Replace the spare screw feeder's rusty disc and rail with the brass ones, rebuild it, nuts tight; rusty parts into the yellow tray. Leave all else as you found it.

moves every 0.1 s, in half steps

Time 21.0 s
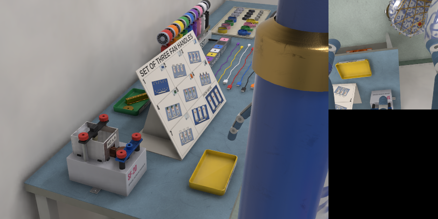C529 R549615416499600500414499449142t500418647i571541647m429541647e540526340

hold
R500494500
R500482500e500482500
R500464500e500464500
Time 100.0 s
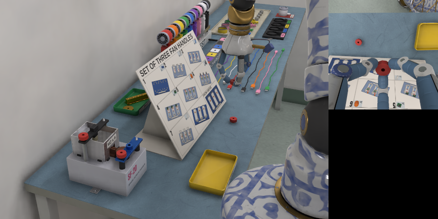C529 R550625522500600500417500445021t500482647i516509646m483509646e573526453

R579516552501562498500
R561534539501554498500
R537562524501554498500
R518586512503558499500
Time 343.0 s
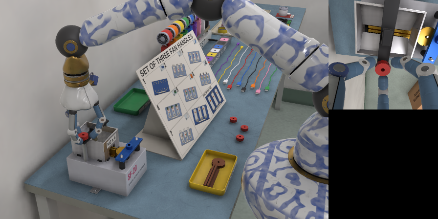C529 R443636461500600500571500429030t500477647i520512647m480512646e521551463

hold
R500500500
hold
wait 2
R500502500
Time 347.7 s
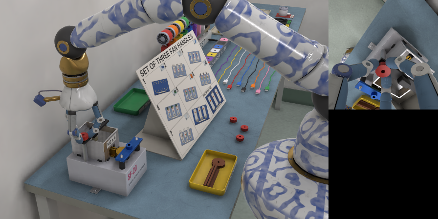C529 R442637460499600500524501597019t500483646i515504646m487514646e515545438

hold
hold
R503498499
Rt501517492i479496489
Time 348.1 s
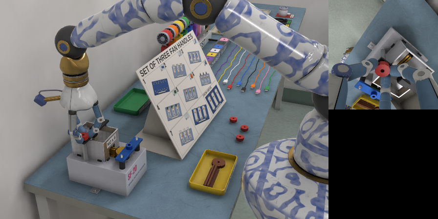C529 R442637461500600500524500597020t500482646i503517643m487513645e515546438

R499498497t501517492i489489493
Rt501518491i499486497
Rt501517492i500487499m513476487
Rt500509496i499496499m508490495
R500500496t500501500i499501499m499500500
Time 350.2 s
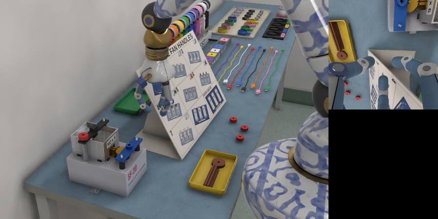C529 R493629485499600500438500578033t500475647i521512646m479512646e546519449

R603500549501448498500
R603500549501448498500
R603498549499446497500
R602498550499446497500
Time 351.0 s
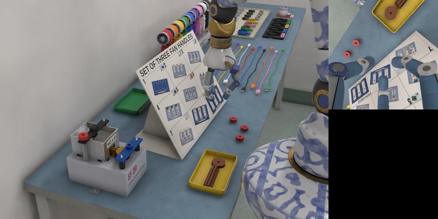C529 R535629505499600500401499515033t500475647i521512646m479512646e568513454

R589512541501454498500
R579524535499456497500
R564540530499460497500
R552552526501462498500
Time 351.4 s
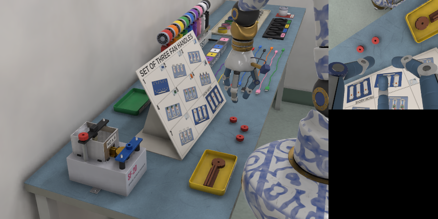C529 R551635512500600500401500484033t500475647i521512646m479512646e573514460

R538564518500462500500
R526574511500462500500
R515588506500458500500
R506600501503452499500
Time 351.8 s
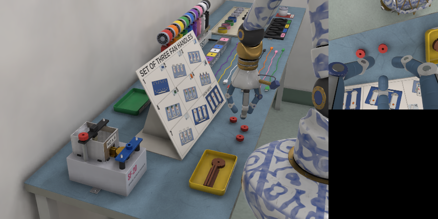C529 R556652515500600499410500456033t500475647i521512646m479512646e574521472

R502598501502454501500
R500582500502462501500
R500554500502476501500
R499524497
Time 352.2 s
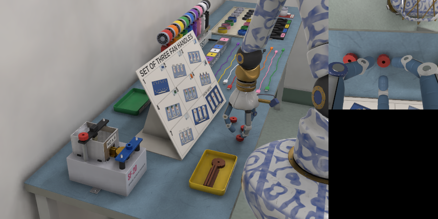C529 R556667515500600500423500436033t500475647i521512646m479512646e572531484

R499504497501498498500
R500498500
R500498500500500500500
hold
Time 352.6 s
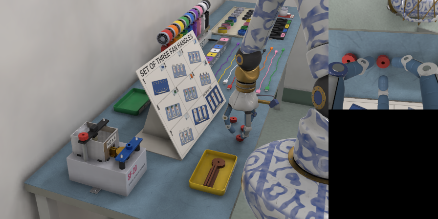C529 R556667515500600500423500436033t500475647i521512646m479512646e571531485

hold
R500508500
R500520500
R500524500
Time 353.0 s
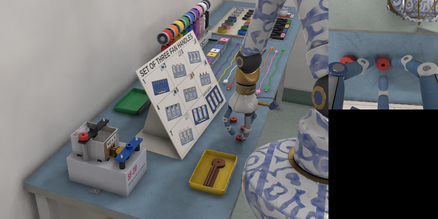C529 R556670515500600500423500436033t500475647i521512646m479512646e571532486

R500524500
R500516500
hold
hold
Rt500501499
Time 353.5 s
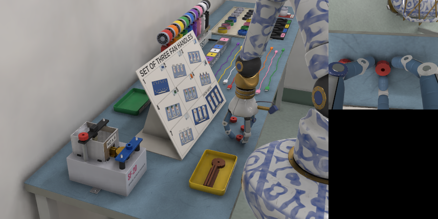C529 R556673515500600500423500436033t500475647i521512646m479512646e570535488

Rt500506499i497498500m504498500
Rt500505500
Rt500504500i497498500m504498500
Rt500504500i497498500m504498500
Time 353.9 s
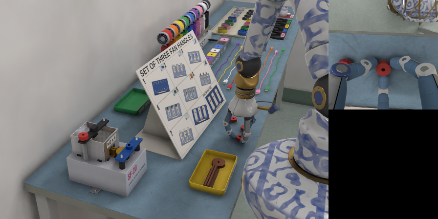C529 R556673515500600500423500436025t500480646i518511646m482511646e570535488

Rt500505500i497498500m504497500
Rt500500501i496498500m500499500
Rt500502499i497498499m503498499
Rt500506497i492495496m508495496
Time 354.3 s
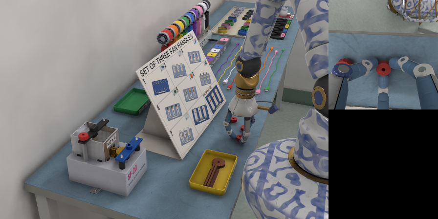C529 R556672515500600500423500436023t500482647i516510647m483510647e570535488

Rt500510495i489494494m513493493
Rt500508497i492495496m510494495
Rt500507497
hold
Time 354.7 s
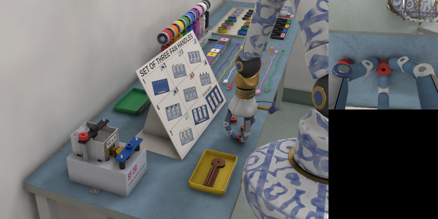C529 R556673515500600500423500436021t500482647i516509646m484510646e570535488

hold
Ri492496496
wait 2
R502480501500494500500
R500458500500486500500
R500430500500470500500
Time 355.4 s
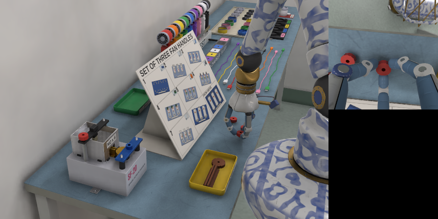C529 R556667515500600500428500431021t500482647i516509646m484510646e572532485

R498412499500458500500
R495408497500454500500
R489414492498454499500t500509496i490494495m510493495
R480424487498458499500t500510495i488494494m512492494
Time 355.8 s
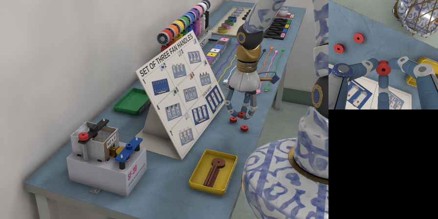C529 R554648514501600501454501411021t500483646i516509646m484510646e579521474

R469434481499460502500i488493494
R461446472499462502500t500510495
R451458465498462499500m512492493
R439472458498458499500
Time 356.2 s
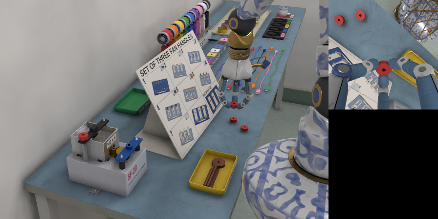C529 R546638507501600501480501402020t500483646i516509646m484510646e580516465

R428482452498454499500
R418492445499450502500
R409498437499446502500
R406500434499442502500
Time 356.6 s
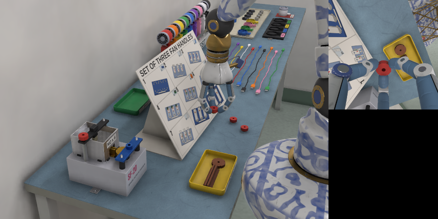C529 R528636495500600501518501402020t500483646i516509646m484509646e575515463

R404500433500442500500
R406500434500442500500
R405500435497442501500
R405500435497440501500
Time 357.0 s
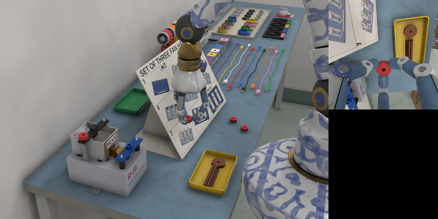C529 R511636483501600501552500415020t500483646i516509646m484509646e566518464

R406502434499440502500
R404502433499442502500
R406500434499442502500
R406500434499442502500
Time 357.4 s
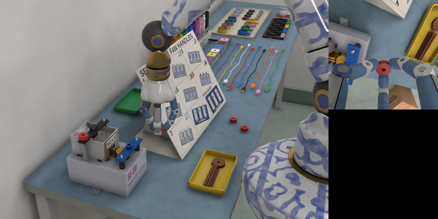C529 R489637468501600500586499449020t500483646i516509646m484509646e554523467

R406502434499442502500
R410506436499444502500
R418510442501448503500
R439518458501460503500
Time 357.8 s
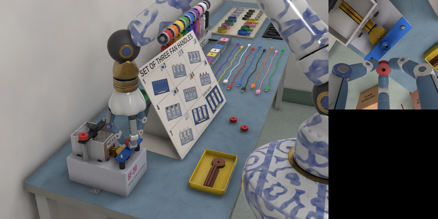C529 R471638455500600500599500486020t500483646i516509646m484509646e540532468

R461524472500472500500
R482516488500486500500
R495506497
hold
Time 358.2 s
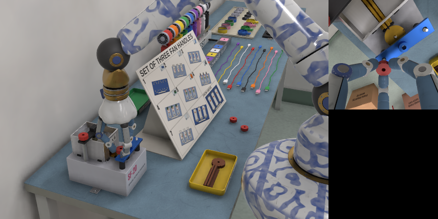C529 R467641452501600500600499495020t500483646i516509646m484509646e535537468

Ri487494493m511492494
hold
hold
hold
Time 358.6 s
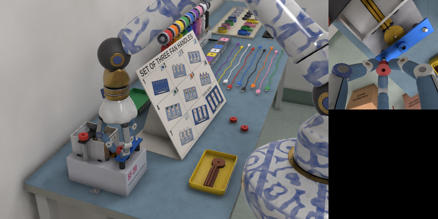C529 R468641452500600500600500495020t500483646i515510645m484509646e535537468

hold
hold
R501502503i489493494m513493494
R502504505
R500506504
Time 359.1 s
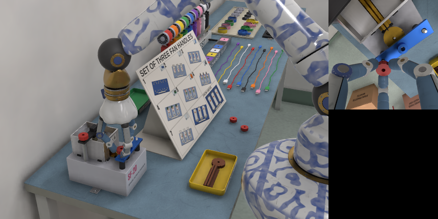C529 R468642453500600500600500495020t500483646i515509645m484509646e535537468

R501506503
R500510500t500508496i491494495m511494495
R500514500t500507497i493495497m509495496
hold
